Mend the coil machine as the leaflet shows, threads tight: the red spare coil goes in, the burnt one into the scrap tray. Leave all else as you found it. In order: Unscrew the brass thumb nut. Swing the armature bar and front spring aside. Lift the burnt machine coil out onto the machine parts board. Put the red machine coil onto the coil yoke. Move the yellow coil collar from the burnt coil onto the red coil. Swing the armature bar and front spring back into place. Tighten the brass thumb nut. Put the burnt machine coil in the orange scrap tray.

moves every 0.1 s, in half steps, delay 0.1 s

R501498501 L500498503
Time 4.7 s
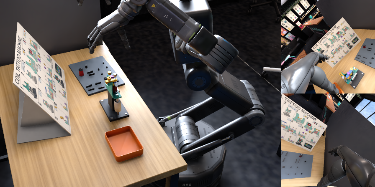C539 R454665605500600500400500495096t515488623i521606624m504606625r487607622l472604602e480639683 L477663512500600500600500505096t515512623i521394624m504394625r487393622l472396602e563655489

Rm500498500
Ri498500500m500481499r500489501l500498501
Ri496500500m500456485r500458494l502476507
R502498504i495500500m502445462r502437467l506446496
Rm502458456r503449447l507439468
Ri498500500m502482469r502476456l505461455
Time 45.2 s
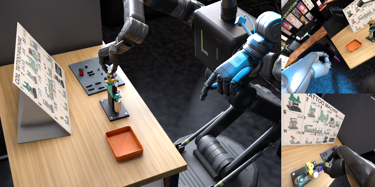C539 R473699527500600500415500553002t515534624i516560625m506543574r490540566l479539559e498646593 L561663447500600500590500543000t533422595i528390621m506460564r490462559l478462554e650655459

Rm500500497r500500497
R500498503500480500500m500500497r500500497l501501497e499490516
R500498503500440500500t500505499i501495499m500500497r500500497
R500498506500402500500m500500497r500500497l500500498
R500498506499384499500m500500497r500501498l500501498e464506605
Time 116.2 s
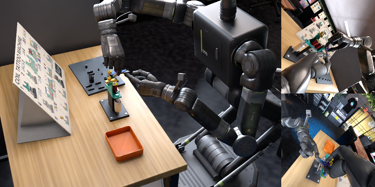C539 R481700530497600496533497406001t515535624i516558625m506544566r491541559l479541553e482673627 L501709543457487589590502543000t533422595i529390621m506460564r490462559l478462554e604766503

R502496491500530497500e505480510
R504496490500538500500
R504496490500540500500
R504498490500540500500
R501498490500540500500
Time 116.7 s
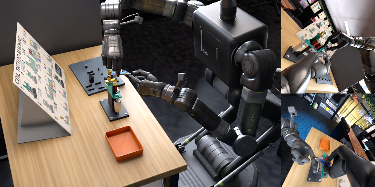C539 R481700527498600497504497400002t515535624i516558625m506545565r490542558l478541553e483667629 L501709543457487590590502543000t533422595i529390621m506460564r490462559l478462554e604766503

R501498490500542500500
R501496490500542500500
R501496490499542501500e510468492
R500496492499540501500e511466485
R500498492500540500500
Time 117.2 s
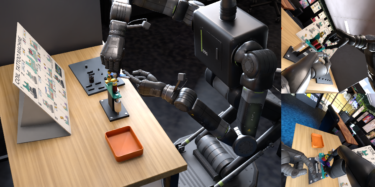C539 R480700525497600498473497404002t515535624i516558625m506545565r490542558l478541553e484662628 L501709543457486589590502543000t533422595i529390621m506460564r490462559l478462554e604766503

R497498492500542500500
R497498492500542500500
R497496492500542500500
R497498492500540500500
R494498492501540501500e514470467
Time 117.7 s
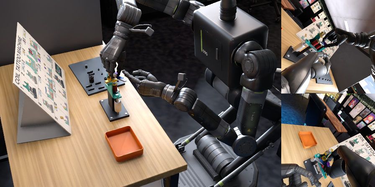C539 R479700523497600499440497420002t516535624i516558625m506545565r490542558l478541553e487655622 L501709543457486589590502543000t533422595i529390621m506460564r490462559l478462554e604767503

R495498493501540501500
R495496493500540500500
R496498496499536501500
R494498497500530500500
R496500499500522500500
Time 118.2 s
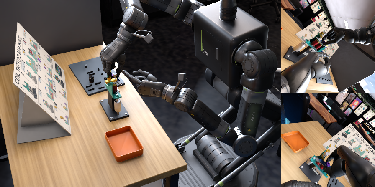C539 R478700521497600499420497440002t516535624i516558625m506545565r490542558l478541553e489651616 L501709543457486589590502543000t533422595i529390621m506460564r490462559l478462554e604766503

R499500499499516499500
R500502500497516500500
R497500500497518500500
R497500500500518500500
R499498499500516500500
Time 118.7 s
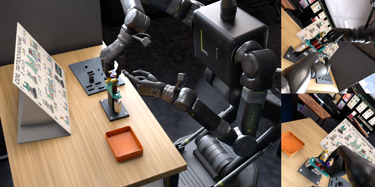C539 R477701521497600499412497453002t516535624i516558625m506545565r490542558l478541553e490650613 L501709543457486589590502543000t533422595i529390621m506460564r490462559l478462554e604766503

R500498500500510500500
R501498501500506500500
hold
R501498501
hold
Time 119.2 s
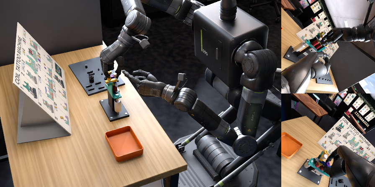C539 R476701521497600499409497459002t516535624i516558625m506545565r490542558l478541553e491649611 L501709543457486589590502543000t533422595i529390621m506460564r490462559l478462554e604766503

hold
hold
Rt500503499i500497499
Rt500499500i500499500
Ri500501500
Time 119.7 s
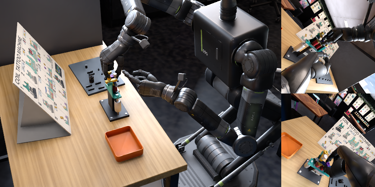C539 R476701521497600499409497459002t516534624i516558625m506545565r490542558l478541553e491649611 L501709543457486589590502543000t533422595i529390621m506460564r490462559l478462554e604766503

Rt500499500i500502500
Rt500498500i500503500
Rt500497500i499503500
R501498501
Ri499503500m500500502r500500502l500499502
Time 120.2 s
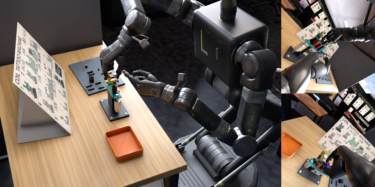C539 R476701521497600499409497459008t515531624i515562625m506545565r490542558l478541553e491649611 L501709543457486589590502543000t533422595i529390621m506460564r490462559l478462554e604766503

Rt500499500i500502500m500501504l501498503
Rt500499500i500502500m500499506r500497504l501498503
R499494510m500499505r500498504l501499503
R494486522500500497500m500500502r500498504l500500502
R489482533501500496500m500500502r500500502l500500502e499494531
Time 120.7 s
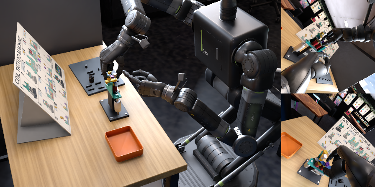C539 R476700521497600499409497459010t515530624i515565625m507544571r490540563l479538557e491649611 L501709543457486589590502543000t533422595i529390621m506460564r490462559l478462554e604766503

R486486536501502496500m500500502r500500502e499494531
R490494529503504497500r500500502l500500501
R495496517m500500502r500500502l500501501
R500498506
hold
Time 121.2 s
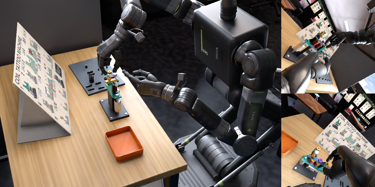C539 R474699528500600500408500461010t515529624i515565625m507544574r490540566l478539559e490648617 L501709543457487590590502543000t533422595i529390621m506460564r490462559l478462554e604766503

Rt500504500i500495500
hold
Ri501495500
Rt500503500i501497500
Rt500501500i501497499
Rt500505498i501493497m500500498r500501498l501500499
